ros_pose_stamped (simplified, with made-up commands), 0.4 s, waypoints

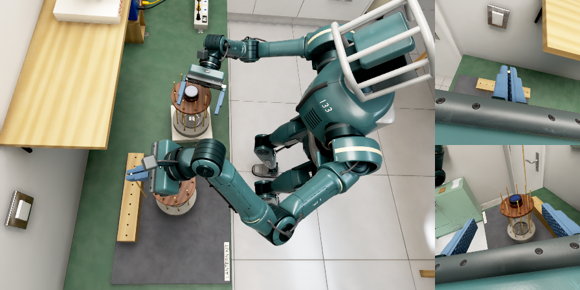R 512 72 1206, 20 94 -28, 98 -20 0, 110. L 647 341 1331, 80 4 -59, 5 -100 0, 2. Base. Camera 499 523 1972, -6 -39 -92, -100 -4 9
right_pose: {position: {x: 0.5118, y: 0.0717, z: 1.2061}, orientation: {x: -0.622, y: -0.505, z: -0.465, w: 0.378}}
right_gripper: {position: 0.1100}
left_pose: {position: {x: 0.6468, y: 0.3410, z: 1.3307}, orientation: {x: -0.892, y: -0.025, z: -0.450, w: 0.011}}
left_gripper: {position: 0.0025}
base: {forward: 0.0000, left: 0.0000, turn_left: 0.000}

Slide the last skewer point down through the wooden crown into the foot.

right_pose: {position: {x: 0.5119, y: 0.0720, z: 1.2062}, orientation: {x: -0.622, y: -0.505, z: -0.465, w: 0.377}}
left_pose: {position: {x: 0.5482, y: 0.2941, z: 1.3476}, orientation: {x: -0.894, y: 0.005, z: -0.447, w: -0.008}}
left_gripper: {position: 0.0000}
base: {forward: -0.0001, left: 0.0000, turn_left: 0.000}
